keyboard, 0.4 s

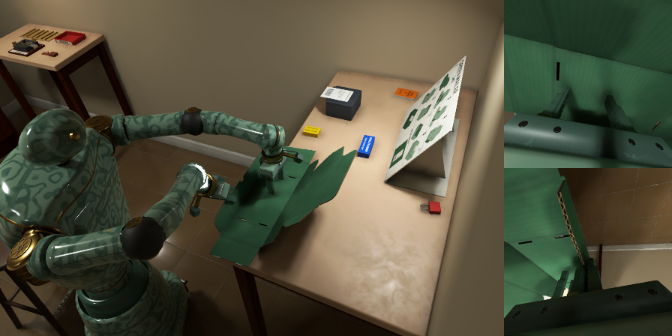R -181 935 824, 42 85 31, -85 25 46, 3. L -32 960 899, 0 100 -1, -48 0 -88, 65. Base. Camera 983, -8 69 71, 99 12 0

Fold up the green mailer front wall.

R> a7 f2 w3 k4 l9 x3 L> f12
